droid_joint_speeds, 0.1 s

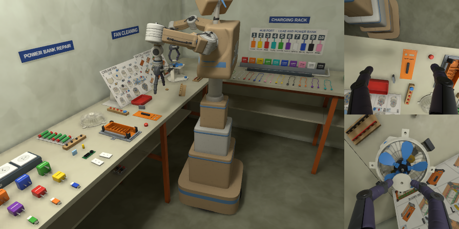R joints 103 35 -133 43 -72 33 53, 477 -491 1032, 0 0 -100, 69 73 0, 38, tips 0 -27 146, 0 27 147. L joints 114 43 -115 128 -72 8 82, 315 277 1049, 1 0 -100, 0 100 0, 126, tips 0 75 146, 0 -74 147. Torso joints 615. Base. Camera -252 1601 1587, 31 -84 -46, -94 -33 -4

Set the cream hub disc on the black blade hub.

[0.00, 0.00, 0.00, 0.00, 0.00, 0.00, 0.00, 0.82, 0.000, 0.000, 0.000, 0.000, 0.000, 0.000, 0.00, 0.00, 0.00, 0.00, 0.00, 0.00, 0.00, 0.00, 0.000, 0.000, 0.000, 0.000, 0.000, 0.000, 0.000, 0.000, 0.000, 0.00]
